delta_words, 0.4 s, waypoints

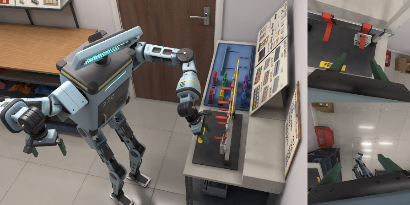R -529 1013 772, -1 100 0, -100 -1 1, 110. L 155 1309 1049, 50 86 -14, -26 0 -96, 70. Base. Camera 1448, -7 70 71, 100 10 0

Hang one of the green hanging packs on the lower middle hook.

R right 0 L left 8 up 8 away 64 tipaway 0 B500500500
